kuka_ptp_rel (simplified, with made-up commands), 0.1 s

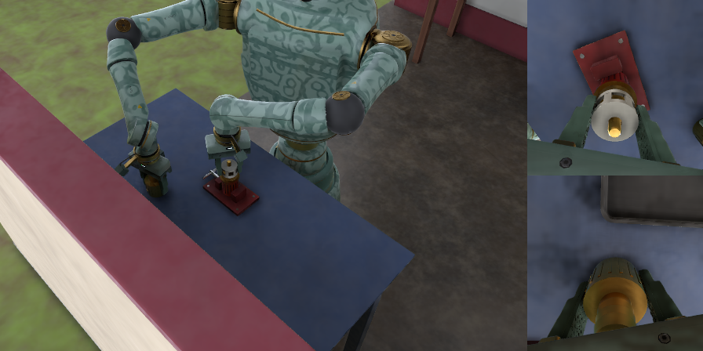R joints 101 39 -120 90 -108 74 -147, 514 -241 24, -1 0 -100, -7 -100 0, 55. L joints 106 4 -107 93 -108 87 -78, 423 -42 110, -1 -1 -100, 65 -76 1, 44. Torso joints 322. Base. Camera 1171 455 1099, -59 -31 -75, -47 88 1

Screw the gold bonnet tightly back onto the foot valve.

R: GRIP(48.7)
L: PTP_REL {A1 -0.01, A2 0.08, A3 -0.03, A4 0.05, A5 -0.01, A6 -0.03, A7 -0.02}
L: GRIP(66.1)
